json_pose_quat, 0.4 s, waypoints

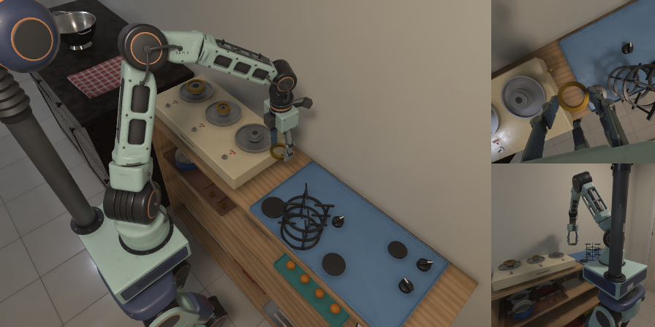R 508 -44 195, 9 -2 -100, -18 -98 1, 68. Base. Camera -72 -527 980, 43 49 -76, 75 -66 1
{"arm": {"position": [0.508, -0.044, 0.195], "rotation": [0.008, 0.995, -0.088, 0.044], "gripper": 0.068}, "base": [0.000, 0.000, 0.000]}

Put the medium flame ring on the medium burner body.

{"arm": {"position": [0.537, 0.073, 0.170], "rotation": [0.002, 0.999, -0.024, 0.046], "gripper": 0.059}}
